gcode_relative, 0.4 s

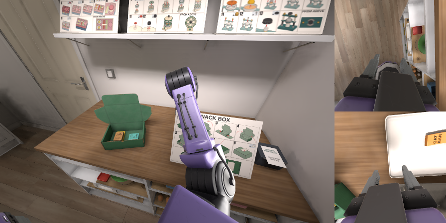R 343 -694 102, 3 -4 -100, -89 -45 0, 66. L 484 112 166, 34 0 -94, -1 -100 0, 60. Base. Head -59 36. Camera 96 -75 618, 42 -69 -59, -86 -52 0

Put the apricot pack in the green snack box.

T1 G91 G1 X-88.0 Y-41.4 Z-2.8 A1.3 B0.5 C-2.6 S65.6
